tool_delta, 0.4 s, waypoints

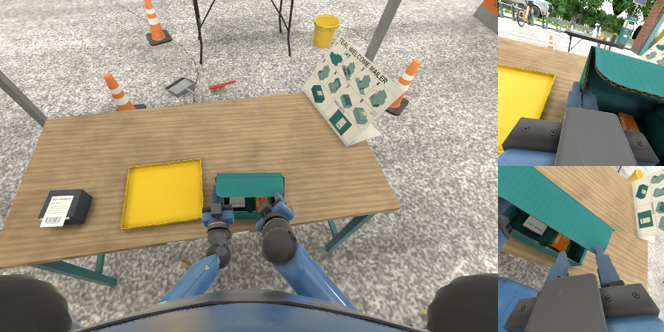R 69 681 303, 2 67 74, 69 -55 47, 47. L -107 751 383, -8 9 99, 99 -6 9, 6. Base. Head 0 57. Camera 1681, 0 84 54, 100 0 0

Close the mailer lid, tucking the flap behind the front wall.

R558509519536482445500 L500500501500500500494 B500500500
